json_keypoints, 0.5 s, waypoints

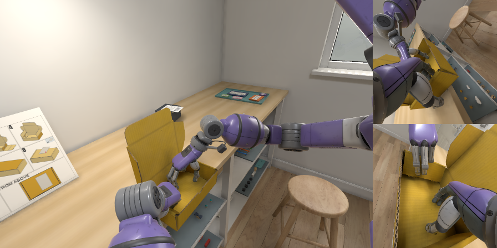R 574 -49 17, 1 0 -100, 54 84 0, 56, tips 14 11 124, 24 82 125, 6 82 125, -10 41 64. L 540 102 38, 41 0 -91, -1 100 0, 53, tips 15 -15 124, 24 -84 125, 6 -81 125, -10 -40 66. Base. Camera 231 350 516, 56 -69 -45, -79 -62 -4
{"right": {"points": [573.8, -49.5, 136.8, 553.8, -81.2, 16.6, 595.2, -17.5, 16.9], "thumb": [13.7, 10.8, 123.8], "index": [23.7, 81.6, 124.9], "middle": [6.3, 81.9, 124.8], "ring": [-9.9, 40.6, 64.2]}, "left": {"points": [490.3, 102.4, 147.3, 539.1, 138.8, 37.7, 540.0, 66.1, 38.0], "thumb": [14.8, -14.7, 124.2], "index": [23.8, -84.1, 125.0], "middle": [6.0, -80.6, 124.9], "ring": [-10.2, -40.3, 66.3]}, "base": [0.0, 0.0, 0.000]}

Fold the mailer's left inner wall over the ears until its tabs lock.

{"right": {"points": [572.9, -50.3, 122.8, 551.9, -82.3, 2.9, 593.0, -18.8, 2.6], "thumb": [15.3, 12.6, 124.3], "index": [23.8, 82.7, 125.1], "middle": [6.5, 82.2, 125.2], "ring": [-9.9, 40.8, 64.0]}, "left": {"points": [485.4, 103.7, 139.5, 541.1, 138.4, 33.3, 541.8, 70.2, 33.3], "thumb": [14.9, -15.1, 124.2], "index": [23.2, -75.9, 125.2], "middle": [5.8, -79.7, 124.7], "ring": [-10.2, -40.3, 65.7]}, "base": [-0.1, 0.0, 0.000]}
